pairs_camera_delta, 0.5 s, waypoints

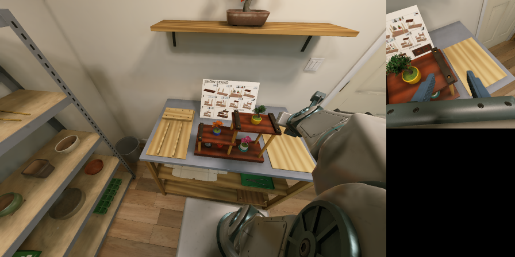R 386 -21 526, 39 -4 92, 86 38 -35, 60. Base. Camera 721, 0 -69 -73

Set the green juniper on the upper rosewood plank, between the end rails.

position x=+33 y=+7 z=-19 rotation rx=+0.0 ry=+0.4 rz=+0.2 | base forward=+0 left=+0 turn_left=+0.0
